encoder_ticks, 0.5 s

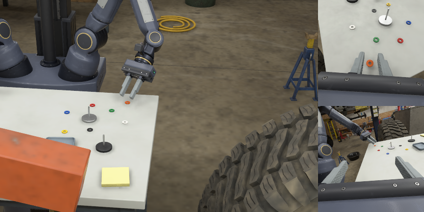R joints 17 34 7 94 57 87 59, 459 -97 132, -11 99 -7, 99 10 -13, 110. L joints 73 7 27 116 54 42 62, 421 393 36, 70 -34 -62, -44 -90 0, 30. Torso joints 405. Camera 1996 573 866, -87 -4 -48, -6 100 3
2246,2431,2128,3123,2697,3034,2722,110,2878,2133,2356,3369,2660,2527,2755,30,405

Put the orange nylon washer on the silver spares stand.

2246,2431,2128,3123,2697,3034,2722,110,2877,2158,2355,3374,2673,2506,2725,30,405
